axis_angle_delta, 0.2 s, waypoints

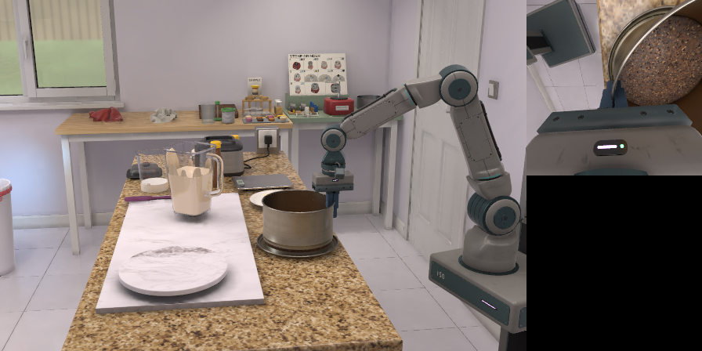R 462 -211 90, 0 -1 -100, 98 -21 0, 3. Base. Camera 1266 1238 669, -36 -89 -27, -93 38 -1

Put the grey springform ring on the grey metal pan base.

position: 0.0 0.0 -0.5; rotation: 0.32 0.93 0.20 0.6; gripper: 0.0
base: 0.0 0.0 0.0
